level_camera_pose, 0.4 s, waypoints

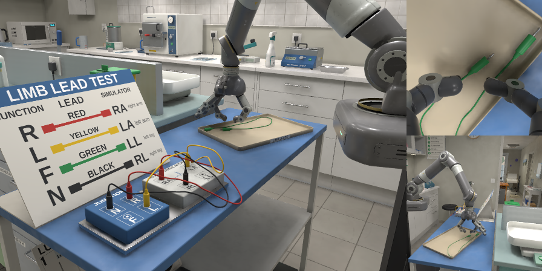R 104 364 1225, 1 100 0, -88 1 47, 26, tips 0 -27 158, 30 124 157, 0 22 160, -30 124 157. Base. Camera 409, 0 33 94, 100 -1 0
R526591556501600500412501547026t500500500i500500500m500500500r500500500 B500500500

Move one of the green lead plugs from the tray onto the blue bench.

R524592556500600501449499586019t500502499i500499502m500496499r500498502 B500500501
